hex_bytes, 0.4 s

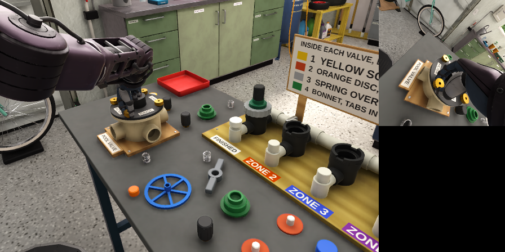R -177 358 656, 0 100 -1, -44 1 90, 14, tips 10 26 104, 23 51 105, 10 54 105, -8 34 51, -18 34 46. Base. Camera 471, -2 53 85, 100 5 0

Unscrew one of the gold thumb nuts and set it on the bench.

7F98077F57F77F5071FD47C26C68A98328A585182A8AB8528018007F07FD7FE7F3802803801
